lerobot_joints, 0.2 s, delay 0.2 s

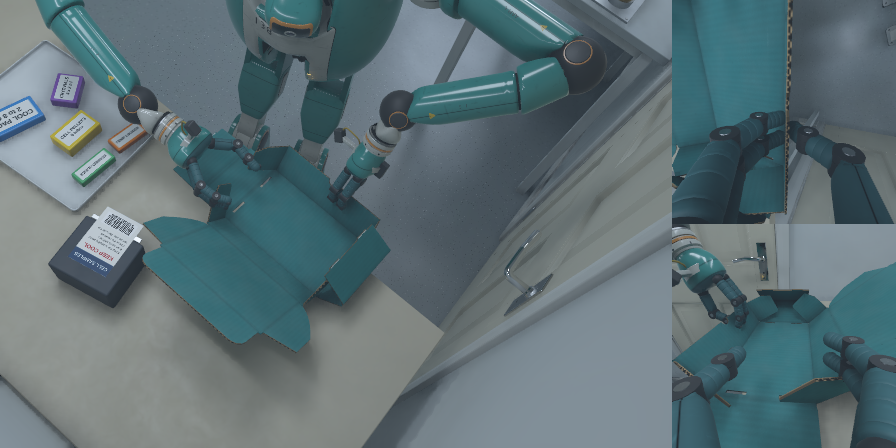R joints 69 53 -79 102 10 14 146, 472 43 940, 20 96 -19, 98 -20 2, 79, tips 0 -48 145, 12 48 147, -12 49 147. L joints 93 87 -102 137 54 -49 63, 400 235 898, 40 -17 -90, -83 34 -43, 0, tips 0 10 145, 12 -5 145, -12 -4 146. Torso joints 473. Base. Camera 992 248 1963, -45 0 -89, -34 93 17
{"right_j1.pos": 68.6, "right_j2.pos": 53.0, "right_j3.pos": -78.7, "right_j4.pos": 101.5, "right_j5.pos": 9.8, "right_j6.pos": 13.8, "right_j7.pos": 146.4, "right_grip.pos": 63, "right_thumb_x.pos": 0.0, "right_thumb_y.pos": -48.3, "right_thumb_z.pos": 145.4, "right_index_x.pos": 11.5, "right_index_y.pos": 47.7, "right_index_z.pos": 146.6, "right_middle_x.pos": -11.5, "right_middle_y.pos": 48.9, "right_middle_z.pos": 146.5, "left_j1.pos": 93.5, "left_j2.pos": 86.5, "left_j3.pos": -102.1, "left_j4.pos": 137.4, "left_j5.pos": 54.5, "left_j6.pos": -48.6, "left_j7.pos": 63.5, "left_grip.pos": 0, "left_thumb_x.pos": 0.0, "left_thumb_y.pos": 9.6, "left_thumb_z.pos": 144.7, "left_index_x.pos": 11.5, "left_index_y.pos": -5.2, "left_index_z.pos": 145.5, "left_middle_x.pos": -11.5, "left_middle_y.pos": -4.1, "left_middle_z.pos": 145.7, "t1.pos": 473.3, "forward.pos": 0.0, "left.pos": 0.0, "turn_left.pos": 0.0}

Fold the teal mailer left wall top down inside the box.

{"right_j1.pos": 69.7, "right_j2.pos": 53.8, "right_j3.pos": -78.9, "right_j4.pos": 102.6, "right_j5.pos": 10.5, "right_j6.pos": 13.5, "right_j7.pos": 147.3, "right_grip.pos": 44, "right_thumb_x.pos": 0.0, "right_thumb_y.pos": -29.8, "right_thumb_z.pos": 145.5, "right_index_x.pos": 11.5, "right_index_y.pos": 27.6, "right_index_z.pos": 146.7, "right_middle_x.pos": -11.5, "right_middle_y.pos": 49.9, "right_middle_z.pos": 146.5, "left_j1.pos": 93.6, "left_j2.pos": 86.6, "left_j3.pos": -102.1, "left_j4.pos": 137.4, "left_j5.pos": 54.6, "left_j6.pos": -48.6, "left_j7.pos": 63.4, "left_grip.pos": 0, "left_thumb_x.pos": 0.0, "left_thumb_y.pos": -10.6, "left_thumb_z.pos": 134.4, "left_index_x.pos": 11.5, "left_index_y.pos": 10.7, "left_index_z.pos": 136.8, "left_middle_x.pos": -11.5, "left_middle_y.pos": 11.7, "left_middle_z.pos": 137.0, "t1.pos": 473.3, "forward.pos": 0.0, "left.pos": 0.0, "turn_left.pos": 0.0}
